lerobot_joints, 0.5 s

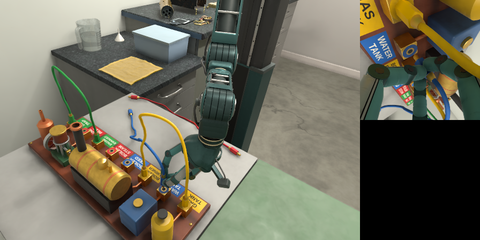R joints -34 26 74 -1 -101 69, 524 190 90, 52 -39 -76, 63 -42 65, 2, tips 0 1 142, 12 7 151, -12 7 150. Torso joints 833. Base. Camera 806 468 581, -59 -53 -61, -69 72 5
{"j1.pos": -34.0, "j2.pos": 26.0, "j3.pos": 74.2, "j4.pos": -0.9, "j5.pos": -101.4, "j6.pos": 68.7, "grip.pos": 2, "thumb_x.pos": 0.0, "thumb_y.pos": 0.9, "thumb_z.pos": 142.5, "index_x.pos": 11.8, "index_y.pos": 6.8, "index_z.pos": 150.5, "middle_x.pos": -11.9, "middle_y.pos": 6.9, "middle_z.pos": 150.3, "t1.pos": 832.7, "forward.pos": 0.0, "left.pos": 0.0, "turn_left.pos": 0.0}

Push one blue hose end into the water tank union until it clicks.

{"j1.pos": -33.7, "j2.pos": 25.8, "j3.pos": 73.7, "j4.pos": -0.1, "j5.pos": -100.7, "j6.pos": 68.6, "grip.pos": 12, "thumb_x.pos": 0.0, "thumb_y.pos": 0.2, "thumb_z.pos": 143.7, "index_x.pos": -24.2, "index_y.pos": -9.2, "index_z.pos": 117.5, "middle_x.pos": 24.1, "middle_y.pos": -8.1, "middle_z.pos": 118.3, "t1.pos": 832.7, "forward.pos": 0.0, "left.pos": 0.0, "turn_left.pos": 0.0}
